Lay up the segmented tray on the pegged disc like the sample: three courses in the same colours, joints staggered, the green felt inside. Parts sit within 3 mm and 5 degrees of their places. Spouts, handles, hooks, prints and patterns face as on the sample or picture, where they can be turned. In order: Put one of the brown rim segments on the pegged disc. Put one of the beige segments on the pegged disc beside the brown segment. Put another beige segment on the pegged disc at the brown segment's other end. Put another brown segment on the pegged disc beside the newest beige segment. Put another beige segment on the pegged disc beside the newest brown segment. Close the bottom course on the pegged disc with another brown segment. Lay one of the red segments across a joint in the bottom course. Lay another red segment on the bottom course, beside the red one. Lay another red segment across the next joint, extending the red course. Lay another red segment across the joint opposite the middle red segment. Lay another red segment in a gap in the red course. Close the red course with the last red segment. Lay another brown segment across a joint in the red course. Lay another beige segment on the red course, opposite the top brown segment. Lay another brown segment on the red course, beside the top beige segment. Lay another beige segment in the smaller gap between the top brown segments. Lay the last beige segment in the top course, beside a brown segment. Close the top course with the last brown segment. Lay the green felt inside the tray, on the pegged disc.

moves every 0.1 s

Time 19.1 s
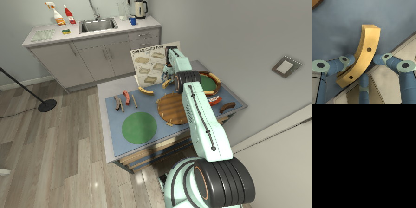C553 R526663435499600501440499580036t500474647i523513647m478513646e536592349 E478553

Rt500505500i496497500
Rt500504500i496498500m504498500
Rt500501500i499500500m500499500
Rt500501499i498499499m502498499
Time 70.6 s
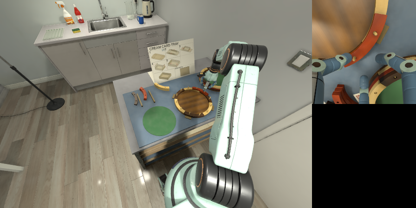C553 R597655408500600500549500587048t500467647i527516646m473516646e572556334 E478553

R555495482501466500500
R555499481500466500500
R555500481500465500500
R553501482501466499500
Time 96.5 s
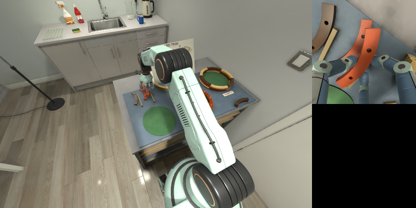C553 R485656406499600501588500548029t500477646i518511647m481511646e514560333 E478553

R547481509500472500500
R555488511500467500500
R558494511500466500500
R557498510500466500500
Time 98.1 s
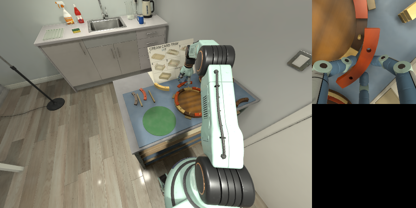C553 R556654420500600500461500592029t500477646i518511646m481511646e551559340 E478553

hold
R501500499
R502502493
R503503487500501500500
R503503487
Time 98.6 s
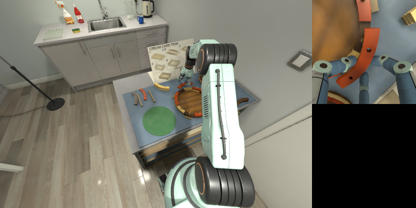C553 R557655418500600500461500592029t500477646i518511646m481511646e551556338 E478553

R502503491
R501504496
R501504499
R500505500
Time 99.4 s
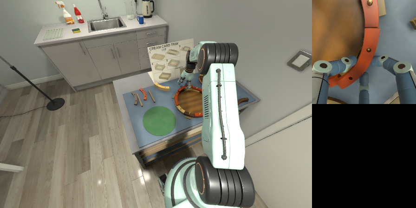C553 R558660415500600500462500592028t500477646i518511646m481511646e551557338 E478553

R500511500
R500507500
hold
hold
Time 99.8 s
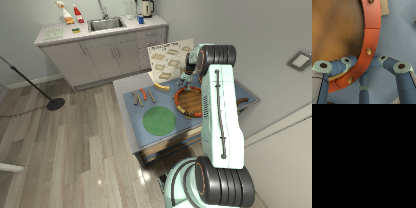C553 R558664415500600500462500592028t500477646i518511646m481511646e551559339 E478553

hold
R499499500t500501500i500499500m500499500
R499497500t500500499i499500500m500500501
R500493500t500498500i502501500m498501500
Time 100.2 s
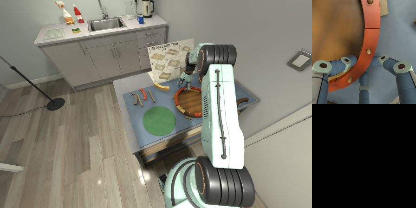C553 R558663414500600500462500592030t500476646i518511646m480512647e551558339 E478553

R498488500t500496500i504502500m496502500
R489481500500494501500t500491500i510505500m492505500
R477478498500486501500m493504500
R459483497500476500500t500495500
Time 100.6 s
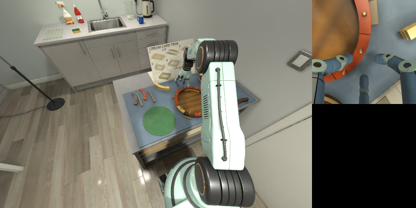C553 R552655414499600501452499588045t500469646i526515646m474515647e548554337 E478553

R445493496500468500500
R438498495500464500500
R436499495500463500500
R437499495500463500500
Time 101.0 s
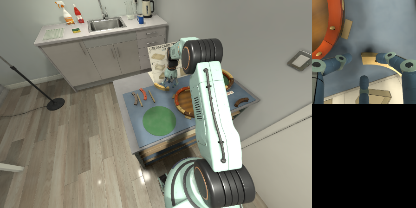C553 R523653412500600500411500546049t500467647i528516647m472516646e536552335 E478553

R437500495500462500500
R437500495500463501500
R437501496500463501500
R437504495500463501500
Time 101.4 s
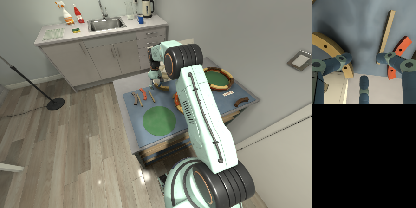C553 R495654410500600500400500490049t500467647i528516647m472516646e522557334 E478553

R440507495500465501500
R449513496500470500500
R460518497501477500500
R477518498501487501500
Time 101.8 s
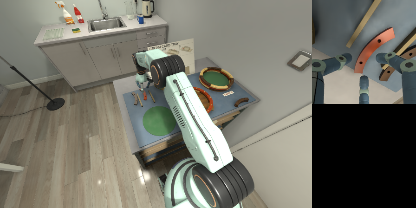C553 R475660408501600500413501451049t500467647i528516647m472516646e510566335 E478553

R491515500500494501500
R498508500
R500503500
hold
hold
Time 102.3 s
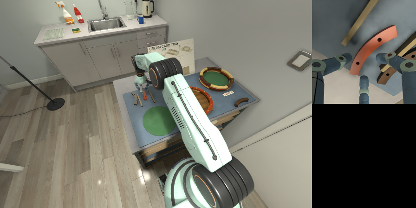C553 R473663408500600500414500449049t500467647i528516647m472516646e509570335 E478553

R500507500
R499514500
R499515500
R499511500
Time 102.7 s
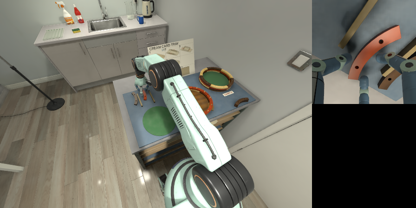C553 R473667408500600500414500449049t500467647i528516647m472516646e508572336 E478553

R501506500
hold
hold
hold
Rt500510500i491495500m508495500
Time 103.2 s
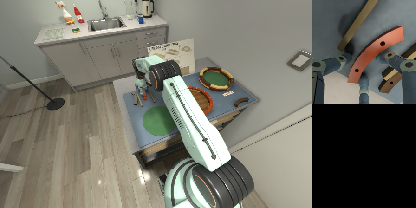C553 R473669408500600500414500449049t500467647i528516647m472516646e508573336 E478553

Rt500503499i496498499m504498499
R500498500t500504499i496497499m504497499
R500493500t500503499i496497499m504498499
R503483499500502500500
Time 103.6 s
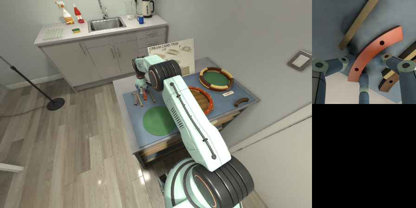C553 R473667408500600500414500449037t500473646i523513646m478513646e509572336 E478553

R508473496500506500500t500503501i497499501m502499501
R519470490500516500500t500502501i499499501m501499501
R532471482500528500500t500501500i498499500m502499500
R543478476499536500500t500502499i496498499m504498499
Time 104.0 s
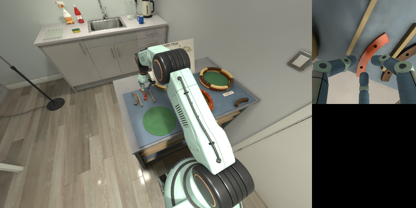C553 R482655404499600501404500471030t500476646i520511646m480512646e514557331 E478553

R549487473499540500500i498499499m502499499
R551494472499543499500t500502500i497499499m502498499
R550498472499543499500t500502500i498499499
R550500472499543499500m501499500
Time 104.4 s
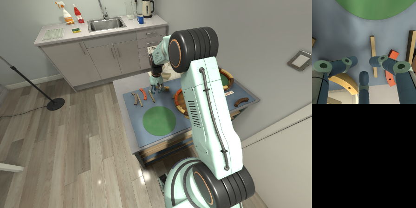C553 R503652392499600501406499534024t500479646i516510645m483510645e525540323 E478553

R550500472499543499500t500499501i503501501m498501501
R550500472499543499500
R550500472499543500500
R550500472499542500500m499501501
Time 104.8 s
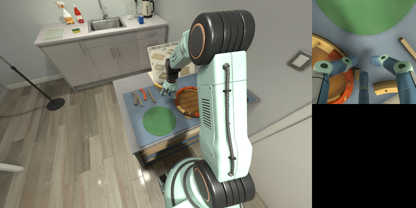C553 R526652379499600501446499584028t500478647i519511646m481510646e536531316 E478553

R551500472499543499500
R550500472499543499500
R548500472499542499500
R544501475499538499500
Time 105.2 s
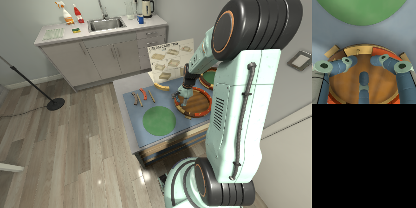C553 R548652367499600500508500600029t500478647i519511646m480511647e545525310 E478553

R538503479499533499500
R529504484499525499500
R518504490500515500500
R509503495500507500500
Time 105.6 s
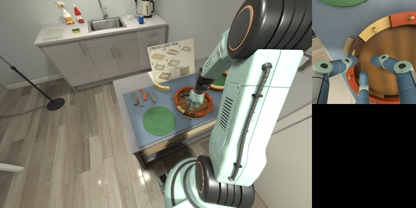C553 R561654359499600500545500589029t500478647i519511646m480511647e551523307 E478553

hold
hold
hold
R500500500
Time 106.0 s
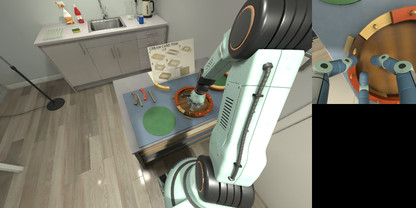C553 R562654359499600500547500588029t500478647i519511646m480511647e551523307 E478553

Rt500494500i505503501m495503500
R498499501500499500500t500490500i509506501m491505500
R493498504500495500500t500491500i508505500
R482496510500485500500
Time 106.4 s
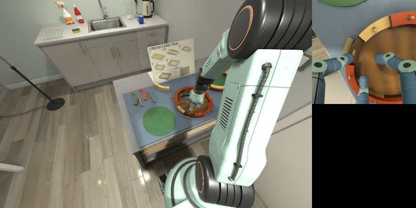C553 R559653360499600500542500591046t500468647i527515647m473516647e551523307 E478553

R469495516500475500500
R457496522500465500500
R450497526500459500500
R446499528500456500500
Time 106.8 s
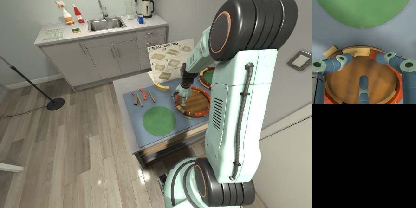C553 R540652370500600500488500599049t500468647i528516646m472516647e543525311 E478553

R447500528501457501500
R446501528500456501500
R446501528500456501500
R446501529500456501500
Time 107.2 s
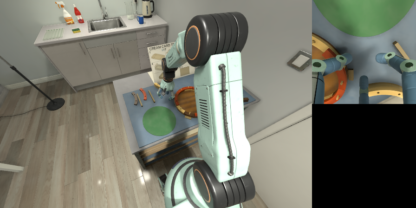C553 R516652383501600499429501570049t500468647i528516646m472516647e532533318 E478553

R447501528501456501500
R446501528501456501500
R446502528500455501500
R447506528500457501500
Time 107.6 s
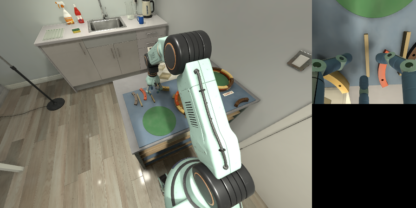C553 R493652395501600499401501510049t500468647i528516646m472516647e521544325 E478553

R449512527500458501500
R458518522501466501500
R470523516501475501500
R484521509501486501500
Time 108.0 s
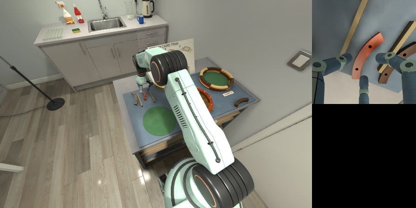C553 R477659403501600499406501467049t500468647i528516646m472516647e511561332 E478553

R495515503501495501500
R500507501
R501502500500500500500
R500500500
hold
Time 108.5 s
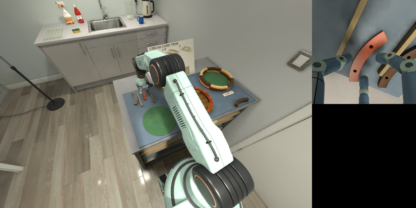C553 R475663404501600500407501462049t500468647i528516646m472516647e510565334 E478553

R500500501
R498499504500496501500
R496500507500492501500
R495504508500491500500
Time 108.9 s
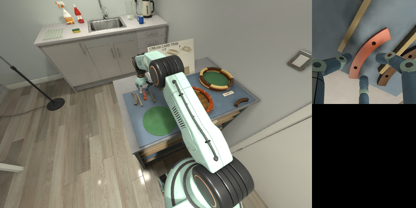C553 R474663406500600500410500456049t500468647i528516646m472516647e509567334 E478553

R495509508500491500500
R496512506501494501500
R498512503501498501500
R500508500500499500500
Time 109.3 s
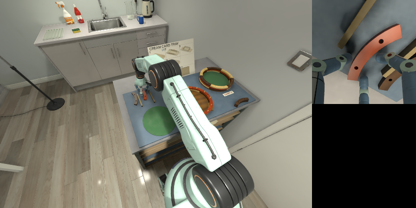C553 R473667408499600500414500449049t500468647i528516646m472516647e508572336 E478553

R500505500
hold
R500501500
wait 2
Rt500505500i492495500m504498500
hold
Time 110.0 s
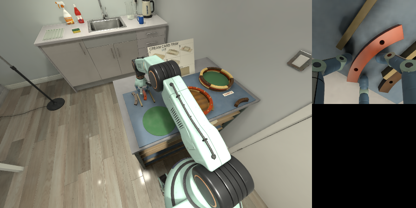C553 R473669408500600500414500449048t500468647i527515646m472516647e508573336 E478553

Rt500505500i496498500m505497500
Rt500506500i496498500m505497500
Rt500506500i498499500m504497500
Rt500507499m504498500
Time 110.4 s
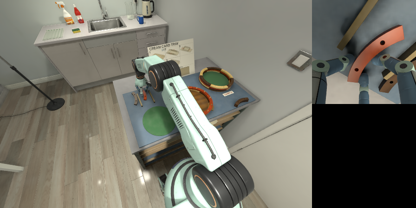C553 R473668408500600500414500449035t500472647i520512647m478513647e508573336 E478553

Rt500505498i496498498m504498498
Rt500505498i496497498m504498498
R500501500i496497499
R501501501
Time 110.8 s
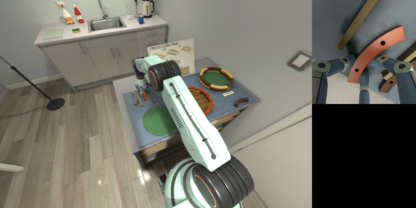C553 R473669408500600500414500449029t500474647i517511645m482512645e508573336 E478553

Rm502498500
Rt500504499
hold
hold
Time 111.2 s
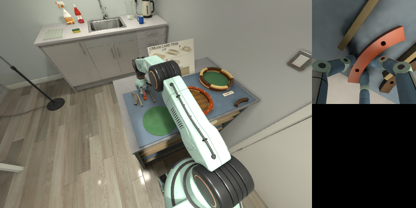C553 R473669409500600500414500449028t500475646i517511646m483511646e508573337 E478553

R501495500
R501488500500501500500
R505477498500504500500
R512471493500510500500
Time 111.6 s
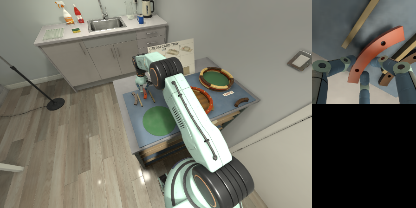C553 R475662408500600500412500453028t500475647i517511646m483511646e509569335 E478553

R525469486500522500500
R538473478500533500500
R547482474499539500500
R550491472499541500500
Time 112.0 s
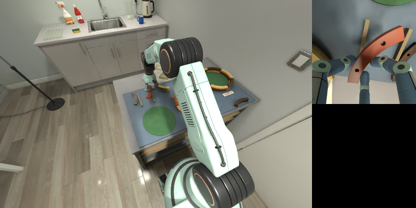C553 R489653400499600501400499493028t500475647i517511646m483511646e518550329 E478553

R551497472499543499500
R551499472499544499500
R551500472499543499500
R550499472499542499500
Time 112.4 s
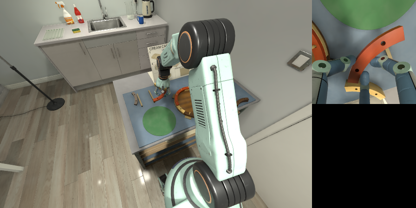C553 R515652385500600501422499562028t500475647i517511646m483511646e529536321 E478553

R551500471499544500500
R550500472499543500500
R550500472499543499500
R550500472499543499500
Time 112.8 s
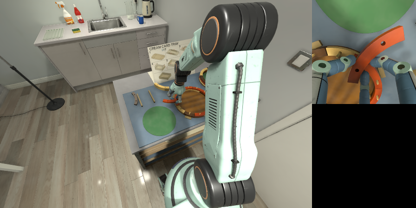C553 R534652374499600501469499595028t500475647i517511646m483511646e539528314 E478553

R549500473499542499500
R549501473499541500500
R542502476499536500500
R533503481499529499500
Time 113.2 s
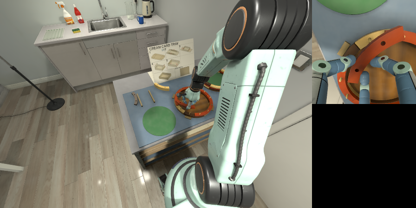C553 R556653362499600500533500594028t500475647i517511646m483511646e548524308 E478553

R522504488499519499500
R513504493500511499500
R505503496500505499500
hold
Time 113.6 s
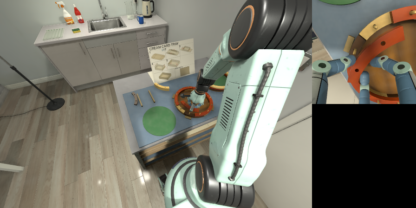C553 R561654359500600500548500588028t500475647i517511646m483511646e551523307 E478553

hold
R500499501
R499500500
R493502498500499500500
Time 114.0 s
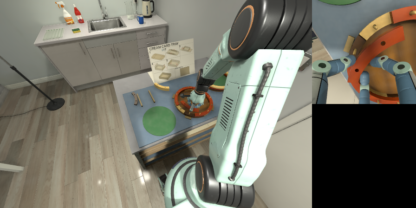C553 R561654359500600500548500588028t500475647i517511646m483511646e551523307 E478553

R487504496
R488504495500499500500
R491504496
R496504498
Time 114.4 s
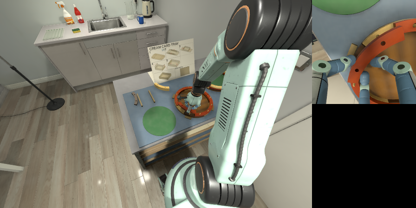C553 R557656357500600500546500589028t500475647i517511646m483511646e549523307 E478553

R499504500
R500505500
R500506500
R499508500
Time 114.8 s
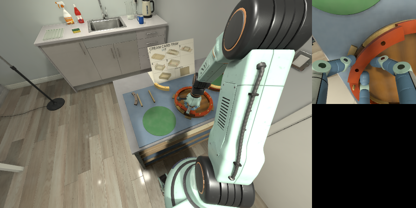C553 R556658357500600500546500589028t500475647i517511646m483511646e549524309 E478553

R499511499
R500513499
R500511500
R500506500
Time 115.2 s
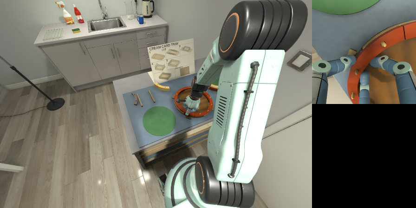C553 R556663357500600500546500589028t500475647i517511646m483511646e549527312 E478553

hold
hold
Rt500502499i500498499m499499500
R500498500t500496500i507502501m493502501
R500494500t500490500i514506501m487506501
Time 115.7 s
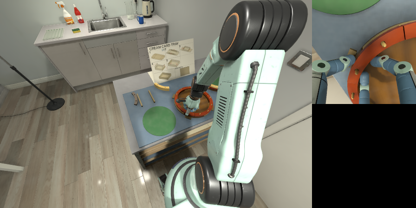C553 R556663357500600500546500589030t500474647i518512646m482512646e549527312 E478553

R500488500t500488500i515507501m485507501
R500476500i512506500
R496468502500497500500t500496500i506503500
R479472509499483500500i502501500
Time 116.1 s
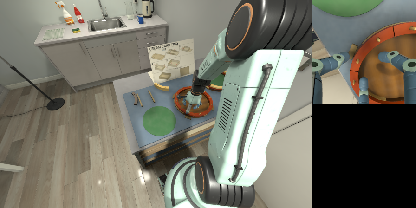C553 R554652358500600500542500591059t500462647i533519647m467518647e548522306 E478553

R459481518499468500500
R447490523500460500500
R444497524500458501500
R445500524500458501500
